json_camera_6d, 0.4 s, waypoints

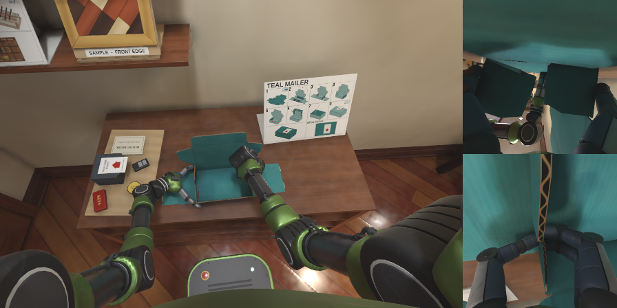R 72 95 1033, -16 37 91, -98 8 -20, 0, tips 0 -7 128, 12 7 128, -12 6 129. L -139 133 995, 88 14 45, -11 -86 49, 126, tips 0 94 133, 12 -89 136, -12 -103 128. Base. Camera 960, 0 -49 -87
{"right": {"position": [0.072, 0.095, 1.033], "rotation": [0.147, 0.924, -0.352, -0.976, 0.077, -0.204], "gripper": 0.000, "thumb": [0.000, -0.007, 0.128], "index": [0.012, 0.007, 0.128], "middle": [-0.012, 0.006, 0.129]}, "left": {"position": [-0.139, 0.133, 0.995], "rotation": [-0.462, 0.481, 0.745, -0.109, -0.865, 0.490], "gripper": 0.126, "thumb": [0.000, 0.094, 0.133], "index": [0.012, -0.089, 0.136], "middle": [-0.012, -0.103, 0.128]}, "base": [0.000, 0.000, 0.000]}

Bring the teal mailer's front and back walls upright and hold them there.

{"right": {"position": [0.071, 0.099, 1.037], "rotation": [0.150, 0.921, -0.359, -0.975, 0.078, -0.207], "gripper": 0.000, "thumb": [0.000, 0.002, 0.124], "index": [0.012, -0.009, 0.115], "middle": [-0.012, -0.004, 0.124]}, "left": {"position": [-0.140, 0.132, 0.996], "rotation": [-0.469, 0.483, 0.739, -0.107, -0.862, 0.496], "gripper": 0.126, "thumb": [0.000, 0.093, 0.134], "index": [0.012, -0.089, 0.137], "middle": [-0.012, -0.099, 0.132]}, "base": [0.000, 0.000, 0.000]}
